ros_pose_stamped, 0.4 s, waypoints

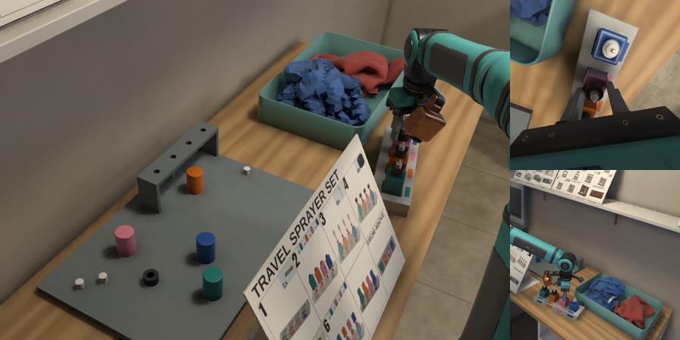R 469 -454 98, 0 0 -100, -59 -81 0, 40. Base. Camera 78 595 824, 49 -61 -63, -75 -66 5
pose: {position: {x: 0.4689, y: -0.4541, z: 0.0980}, orientation: {x: -0.951, y: 0.309, z: -0.001, w: 0.002}}
gripper: {position: 0.0401}
base: {forward: 0.0000, left: 0.0000, turn_left: 0.000}

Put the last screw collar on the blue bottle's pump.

pose: {position: {x: 0.4683, y: -0.4542, z: 0.1197}, orientation: {x: -0.950, y: 0.312, z: 0.000, w: 0.002}}
base: {forward: 0.0001, left: 0.0000, turn_left: 0.000}
